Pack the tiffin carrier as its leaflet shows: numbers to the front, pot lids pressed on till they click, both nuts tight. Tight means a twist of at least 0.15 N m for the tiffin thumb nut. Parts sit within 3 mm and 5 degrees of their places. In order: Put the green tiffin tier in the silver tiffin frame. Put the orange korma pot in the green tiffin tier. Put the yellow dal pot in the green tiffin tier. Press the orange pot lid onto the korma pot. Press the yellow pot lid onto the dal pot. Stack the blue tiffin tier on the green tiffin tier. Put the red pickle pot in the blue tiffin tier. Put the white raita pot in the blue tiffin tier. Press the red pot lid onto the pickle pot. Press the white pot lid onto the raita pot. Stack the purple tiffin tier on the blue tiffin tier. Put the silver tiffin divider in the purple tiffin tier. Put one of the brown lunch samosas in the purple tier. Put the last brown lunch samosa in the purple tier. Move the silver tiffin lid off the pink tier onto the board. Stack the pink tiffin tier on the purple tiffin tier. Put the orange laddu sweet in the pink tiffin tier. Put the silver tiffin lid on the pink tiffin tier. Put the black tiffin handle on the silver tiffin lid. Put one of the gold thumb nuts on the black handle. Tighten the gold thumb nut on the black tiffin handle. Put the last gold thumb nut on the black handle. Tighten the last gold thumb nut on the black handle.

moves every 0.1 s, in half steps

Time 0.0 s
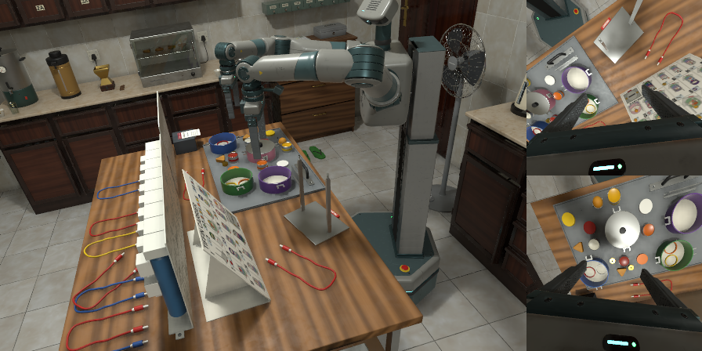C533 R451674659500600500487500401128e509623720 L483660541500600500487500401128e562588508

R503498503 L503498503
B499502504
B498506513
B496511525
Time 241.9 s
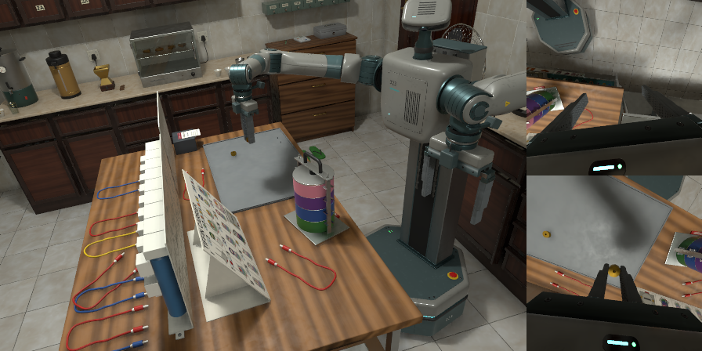C533 R469679593500600500550500413026e497625673 L600660441500600500550500413128e683587462

R578418408501452499500
R583428404500452500500e501456407
R584442403500450500500e503460407
R586454401500450500500e506468407
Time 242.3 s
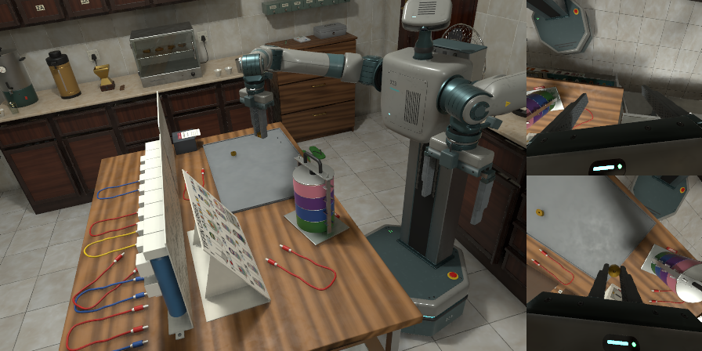C533 R484666576500600500573501432026e497618660 L600660441500600500550500413128e683587462

R586466401499450499500e508476403
R586478401499450499500
R584488403499450499500
R584494403500450500500
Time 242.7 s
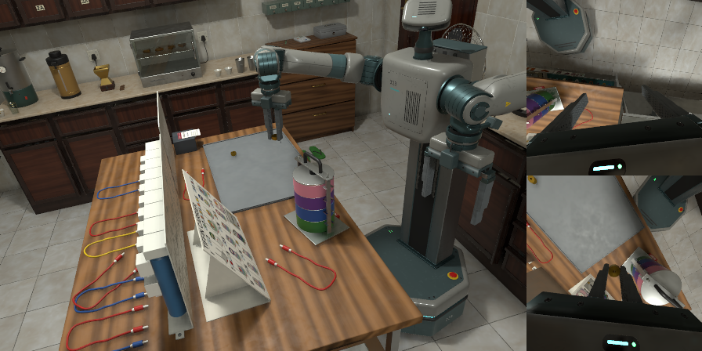C533 R496663561500600500588500452026e499615644 L600660441500600500550500413128e683587462

R584498403500448500500
R583502404500450500500
R577506409497454500500
R565512426497462500500
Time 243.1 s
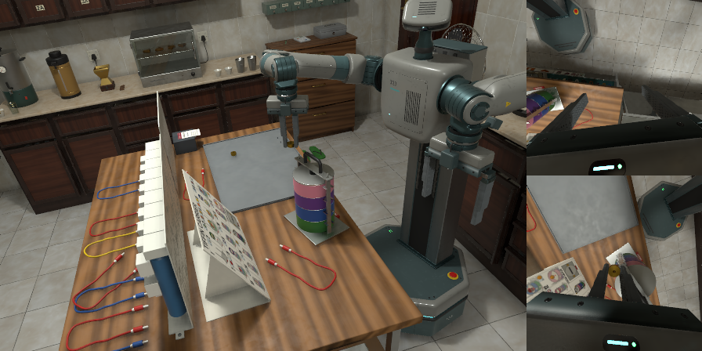C533 R510663544500600501598500481026e502615628 L600660441500600500550500413128e683587462

R547518448497472500500
R529518470499482499500
R515510486
R507504496
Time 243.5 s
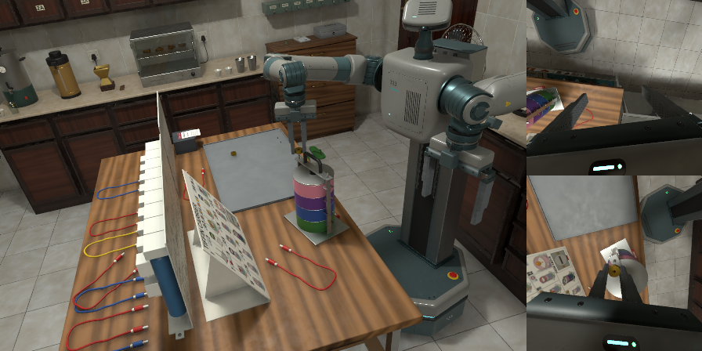C533 R515666538500600500600500491026e503616621 L600660441500600500550500413128e683587462

hold
hold
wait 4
R500498506
hold
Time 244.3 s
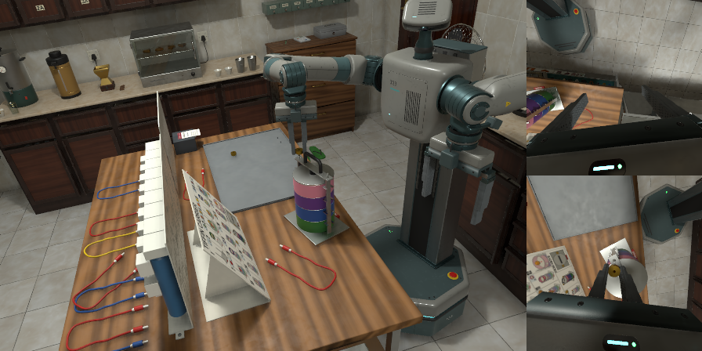C533 R515666538501600500600499491026e504617621 L600660441500600500550500413128e683587462

hold
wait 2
R502498511e500494503
R502500517
R501504521
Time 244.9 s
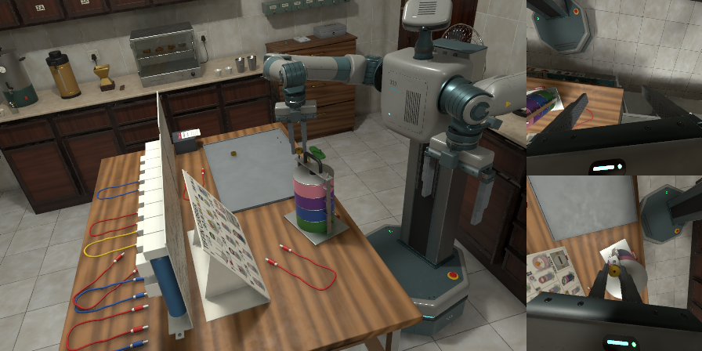C533 R515666539501600500600499491026e503616622 L600660441500600500550500413128e683587462

R501510521
R501518516
R501524510
R503526506
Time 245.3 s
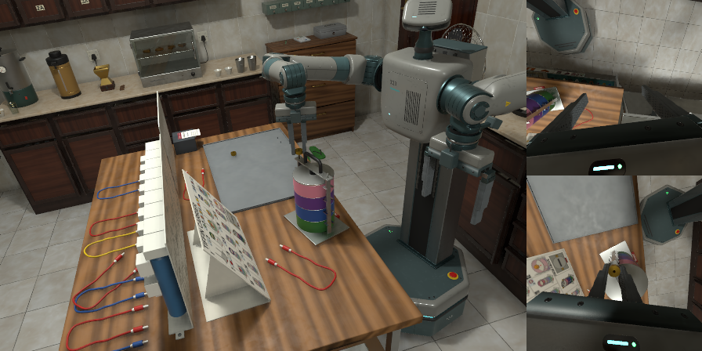C533 R515669541501600500600499491026e502617624 L600660441500600500550500413128e683587462

R503524503
R501516501
hold
R503502503
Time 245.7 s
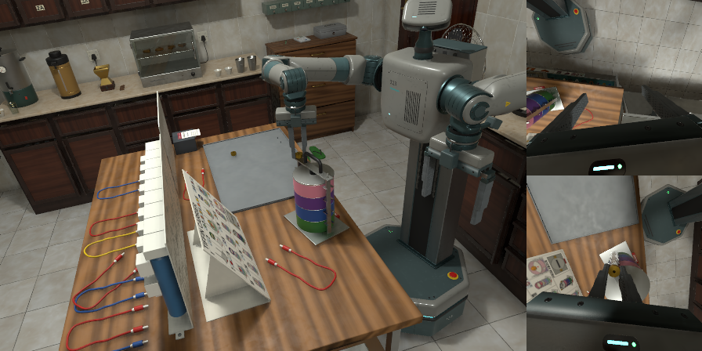C533 R515672541500600500600500491025e502619624 L600660441500600500550500413128e683587462

hold
hold
R503502503500544500500
R503502503500590500500
R503502503500626500500
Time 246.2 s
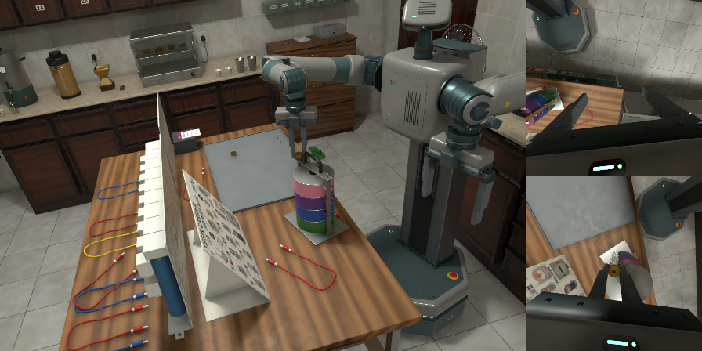C533 R515672541500600500598500480025e502618624 L600660441500600500550500413128e683587462

R503502503500640500500e504482502
R503502503500646500500
R503502503500648500500
R503502503500648500500
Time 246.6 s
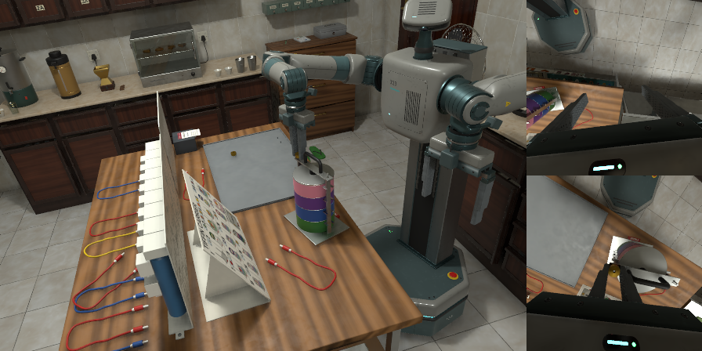C533 R515672541500600500549500413025e502615625 L600660441500600500550500413128e683587462

R503502503500648500500e507476499
R501502504500648500500
R501502504500648500500
R501502504500648500500
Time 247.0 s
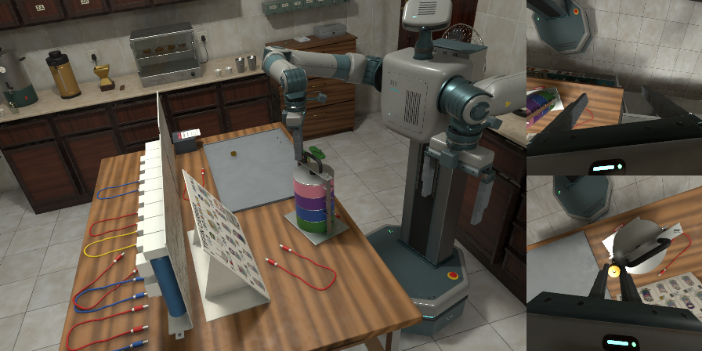C533 R515672541500600500471500404025e503611626 L600660441500600500550500413128e683587462

R501502504501650499500e510472496
R501502504501650499500
R501502504501650499500
R501502504501648499500
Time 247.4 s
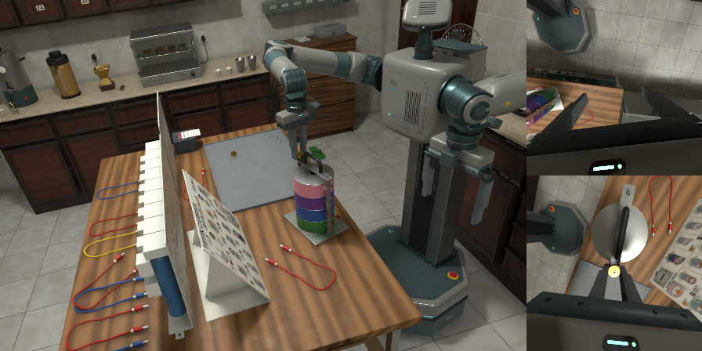C533 R515672541500600500410500456025e505606626 L600660441500600500550500413128e683587462

R501502504500648500500
R501502504500648500500e514468495
R503502506500648500500
R504502504501648499500
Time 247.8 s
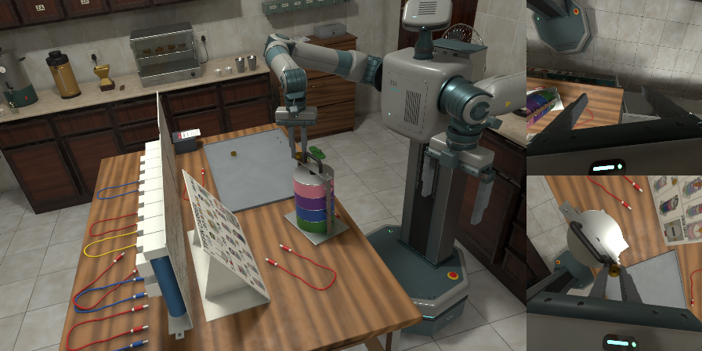C533 R515672541500600500407500536025e507601626 L600660441500600500550500413128e682587462

R504502504501648499500
R504502504500648500500e520462492
R504502504500648500500
R504502504500648500500
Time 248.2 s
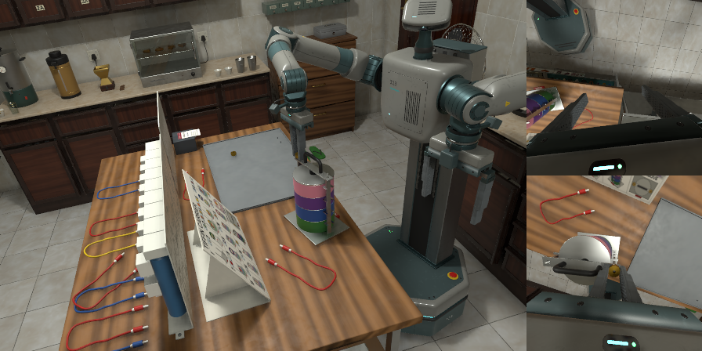C533 R515672541500600500452500588025e510595626 L600660441500600500550500413128e682587462

R504502504500648500500
R504502504500648500500e527460488
R504502504500648500500
R503502503500648500500
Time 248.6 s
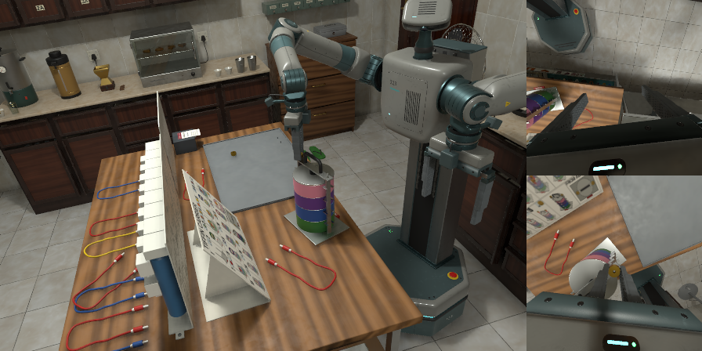C533 R515672541500600500531500595025e514588625 L600660441500600500550500413128e683587462

R503502503500640500500
R503500503500602500500
R503500503500560500500
hold
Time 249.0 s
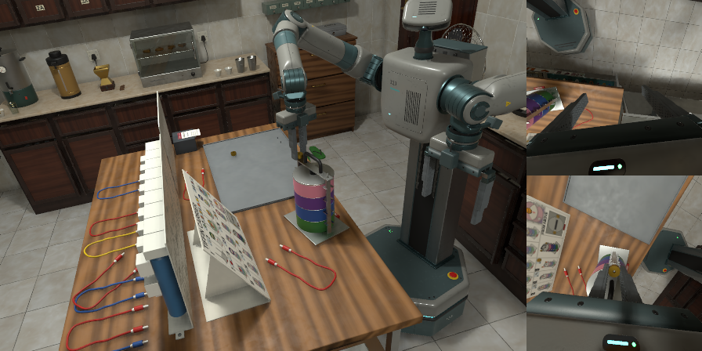C533 R515672541500600500585500553025e518583624 L600660441500600500550500413128e682587462

hold
hold
hold
hold
R503502503500500500510
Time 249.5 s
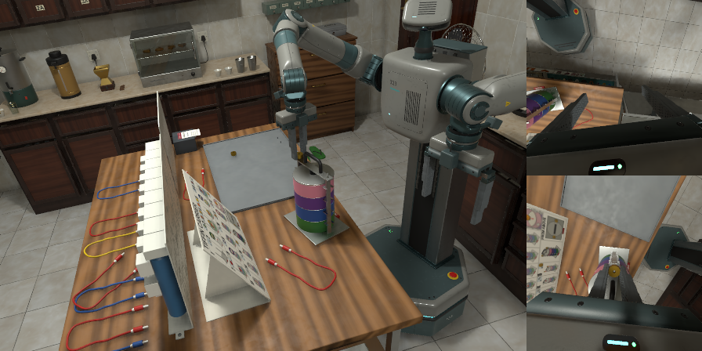C533 R515672541500600500588500547025e518582624 L600660441500600500550500413128e683587462

R503502503500500500506
hold
hold
R500498503500476500500
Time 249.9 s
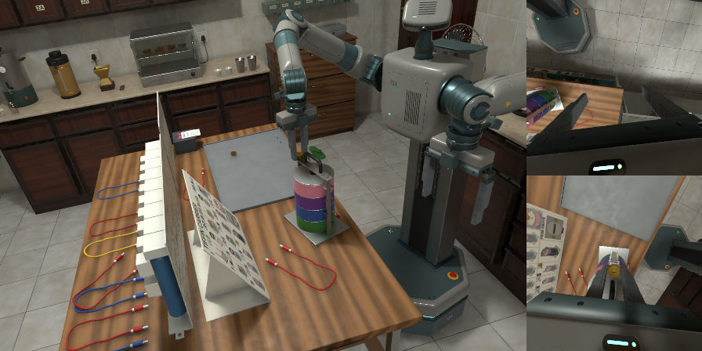C533 R515673541500600500588500547031e518582624 L600660441500600500550500413128e683587462

R501498504500432500500
R500498503499394499500
R500498503499370499500e470542506
R500498503499360499500
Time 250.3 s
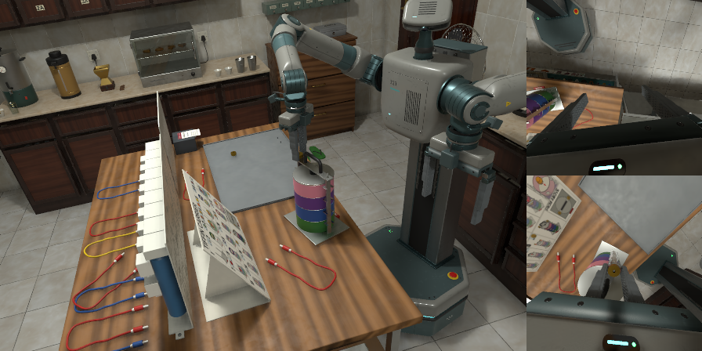C533 R515673541500600500558499582031e515587625 L600660441500600500550500413128e683587462

R501498501499356501500
R503498503499356501500
R501498504499356501500
R501498504500356500500
